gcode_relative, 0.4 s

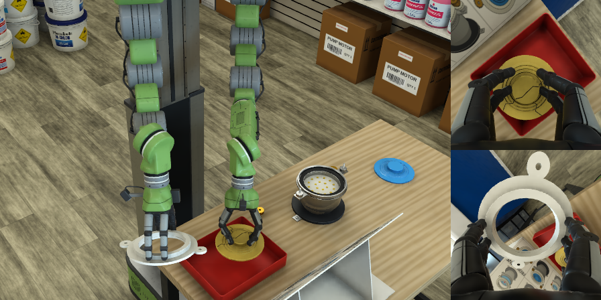R 502 -440 1046, 30 -17 -94, -68 65 -34, 126, tips 18 -72 146, 18 71 147, -18 72 146, -18 -72 146. L 540 -211 937, 30 -26 -92, -66 -75 0, 34, tips 18 25 146, 18 -25 147, -18 -31 147, -18 31 147. Base. Camera 1319 -942 2049, -60 52 -60, 64 77 2

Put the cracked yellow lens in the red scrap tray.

T1 G91 G1 X0.0 Y0.0 Z0.0 A0.0 B0.0 C0.0 S112.6
T1 M100 (thumb) -1.0 0.1 0.1
T2 G91 G1 X0.0 Y1.0 Z-33.6 A0.0 B0.0 C0.0 S34.7
T2 M100 (middle) 0.0 3.1 -2.0
T2 M100 (ring) 0.0 -3.1 -2.0
